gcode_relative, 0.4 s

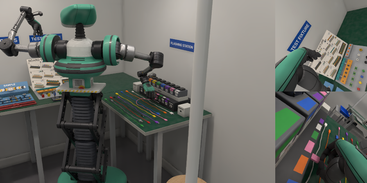R 307 -442 32, -2 -7 -100, -82 -57 6, 0, tips 17 41 107, 19 55 109, 7 45 63, -10 43 56, -22 42 51. L 370 467 510, 0 0 -100, -100 0 0, 96, tips 15 12 123, 21 -106 124, 4 -106 125, -13 -107 122, -28 -104 102. Base. Camera -1636 -569 763, 94 12 -32, 12 -99 0

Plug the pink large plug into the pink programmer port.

T1 G91 G1 X5.1 Y-5.9 Z-0.2
T1 M100 (thumb) 1.0 4.1 -4.0
T1 M100 (index) 1.0 -3.5 -4.0
